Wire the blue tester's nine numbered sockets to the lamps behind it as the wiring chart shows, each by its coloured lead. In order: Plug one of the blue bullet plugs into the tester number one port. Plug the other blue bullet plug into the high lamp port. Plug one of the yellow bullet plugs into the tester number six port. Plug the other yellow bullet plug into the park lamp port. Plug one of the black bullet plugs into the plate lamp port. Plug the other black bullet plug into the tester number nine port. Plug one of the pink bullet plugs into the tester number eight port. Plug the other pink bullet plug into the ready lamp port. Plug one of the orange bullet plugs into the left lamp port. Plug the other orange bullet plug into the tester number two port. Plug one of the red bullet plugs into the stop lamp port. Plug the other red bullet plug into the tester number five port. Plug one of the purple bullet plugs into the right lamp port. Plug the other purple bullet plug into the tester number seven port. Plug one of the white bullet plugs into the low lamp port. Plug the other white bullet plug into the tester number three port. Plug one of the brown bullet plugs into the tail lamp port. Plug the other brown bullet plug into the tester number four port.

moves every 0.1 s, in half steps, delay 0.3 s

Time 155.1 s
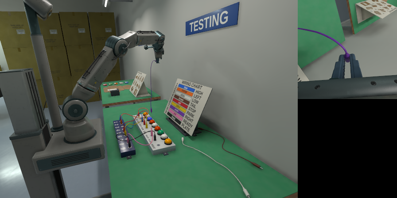C516 R518522573497571571501429571010e458490471

R526530394500522520500
R525528395500522520500
R525528392500520520500
R527528391501520522500
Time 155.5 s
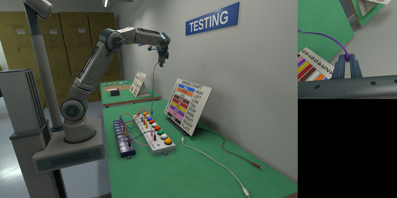C516 R523528553498571571520431569010e455484457

R527528391501522522500
R523530393500522520500
R517534395500520520500
R512536395500520520500
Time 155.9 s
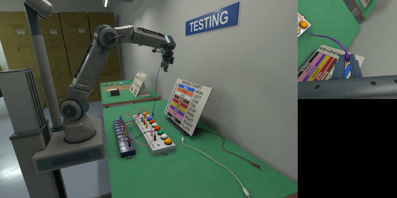C516 R528534530498570572541435564010e452481447

R502540394501520522500
R493546396501522522500
R485552402501522522500
R475556405498520521500
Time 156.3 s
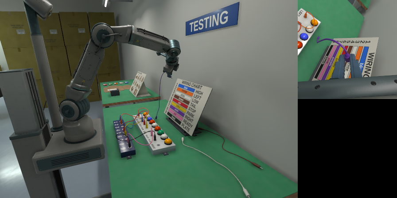C516 R531541507499569572560443556010e450480439

R465558409498520521500
R460558412501520522500
R459560414501520522500
R459560414501520522500
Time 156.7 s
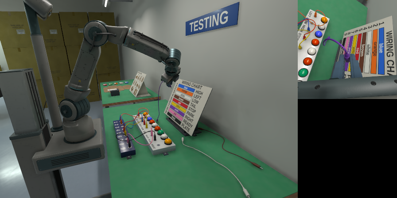C516 R525555484500569573578455543010e446478433

R459560414501520522500
R459562414501520522500
R461566417501520522500
R464570420501520522500
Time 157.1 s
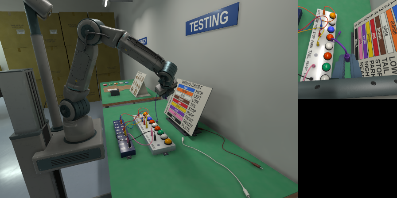C516 R517566468500568573589466531010e444478428

R467580428499520523500
R473588436499520523500e532532452
R480592453500518520500
R487594465501518519500
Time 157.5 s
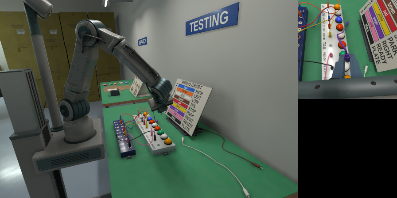C516 R510581451501567574597481517010e447482420

R492586479502514516500
R498572487501510512500
R501552494498506507500
R500538500498504504500
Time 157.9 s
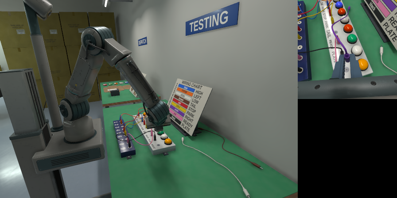C516 R506603443500566575600495504010e456491411

R500520500
hold
hold
hold
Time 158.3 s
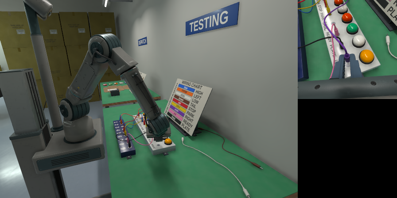C516 R507609442500567575600498501010e461496408

hold
hold
R500510503503500500500
R501522504506500501500
R501524504506500501500
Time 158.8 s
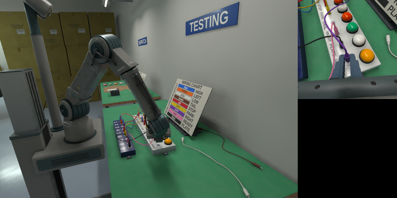C516 R507609442500567575600498501010e460496408

R501520502
R500518500
R500520500
R500526500
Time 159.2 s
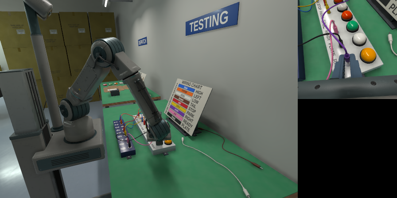C516 R507614443500564577600499501010e463500406

R501534502497500500500
R500532500
R500534500
R501536502491500502500
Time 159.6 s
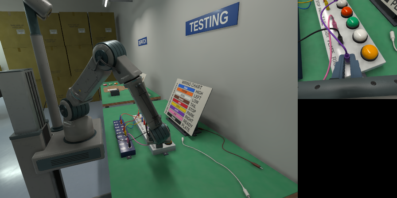C516 R507617443500564577600498501010e465503404

R500534500
hold
hold
R501524502493502500500
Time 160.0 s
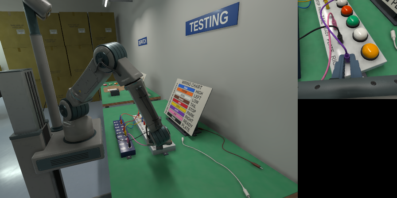C516 R507618443500563578600498502010e466504403

R501514502
R501504502496500501500
R501496502
R501494502
hold
